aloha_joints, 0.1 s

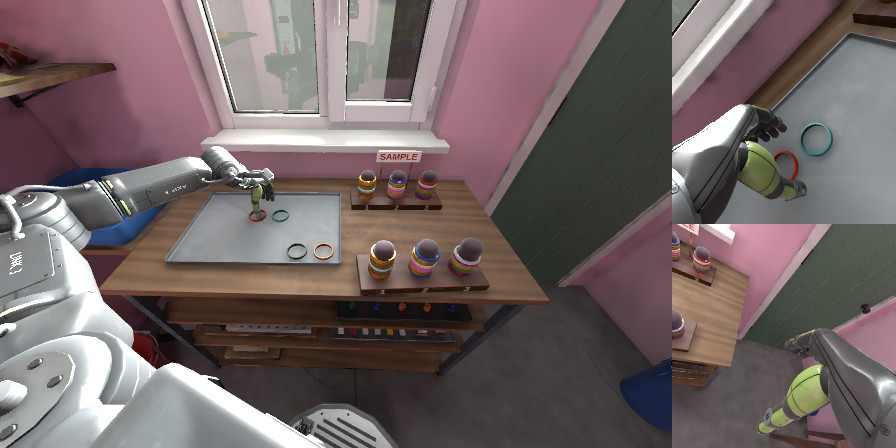R joints 115 69 -71 96 87 -98 26, 450 -384 354, 0 0 -100, 100 0 0, 96, tips 15 -12 123, 21 106 124, 4 106 125, -13 107 122, -28 104 102. L joints 85 75 -90 91 -111 53 -145, 530 463 61, -1 -1 -100, -98 -19 1, 74, tips 15 -2 125, 21 -91 125, 4 -91 125, -12 -91 121, -27 -91 108. Torso joints 316. Base. Head 23 43. Camera 98 33 510, 67 28 -68, 39 -92 0
[1.480, 1.315, -1.574, 1.596, -1.942, 0.926, -2.532, 0.78, 0.015, -0.002, 0.125, 0.021, -0.091, 0.125, 0.004, -0.091, 0.125, -0.012, -0.091, 0.121, -0.027, -0.091, 0.108, 2.012, 1.209, -1.241, 1.681, 1.515, -1.716, 0.456, 1.00, 0.015, -0.012, 0.123, 0.021, 0.106, 0.124, 0.004, 0.106, 0.125, -0.013, 0.107, 0.122, -0.028, 0.104, 0.102, 0.316, 0.000, 0.000, 0.000, 0.399, 0.751]

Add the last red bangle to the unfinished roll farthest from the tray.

[1.439, 1.334, -1.576, 1.510, -1.893, 0.851, -2.627, 0.78, 0.015, -0.002, 0.125, 0.021, -0.091, 0.125, 0.004, -0.091, 0.125, -0.012, -0.091, 0.121, -0.027, -0.094, 0.108, 2.013, 1.209, -1.241, 1.680, 1.516, -1.716, 0.455, 1.00, 0.015, -0.012, 0.123, 0.021, 0.106, 0.124, 0.004, 0.106, 0.125, -0.013, 0.107, 0.122, -0.028, 0.104, 0.102, 0.316, 0.000, 0.000, 0.000, 0.399, 0.751]
